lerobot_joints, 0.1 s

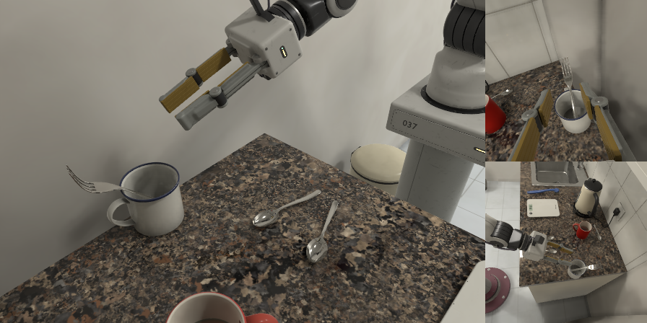R joints 13 22 111 1 -19 -1, 708 -165 182, 89 -22 -41, -24 -97 0, 45. Camera 976 234 444, -55 -58 -61, -70 71 -4
{"j1.pos": 13.3, "j2.pos": 22.0, "j3.pos": 111.0, "j4.pos": 0.9, "j5.pos": -18.9, "j6.pos": -0.8, "grip.pos": 31}

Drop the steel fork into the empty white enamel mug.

{"done": true}
